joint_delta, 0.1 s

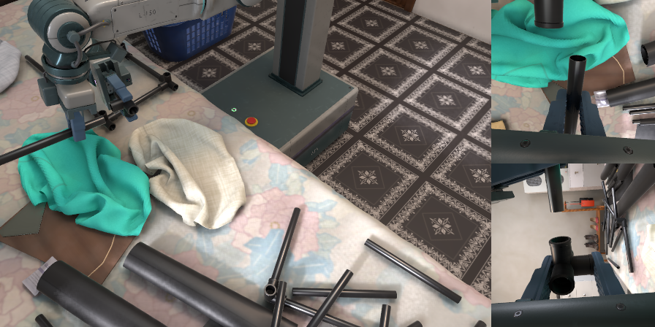R joints 34 -15 35 84 -69 157, 668 151 215, 16 99 0, 3 -1 -100, 43. L joints 46 -6 53 -2 -86 -6, 781 156 231, 21 -5 -98, 18 98 -1, 15. Torso joints 674. Camera 915 725 744, -45 -44 -78, -70 71 0

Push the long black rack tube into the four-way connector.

R500500500500500500490 L462479567480471512485
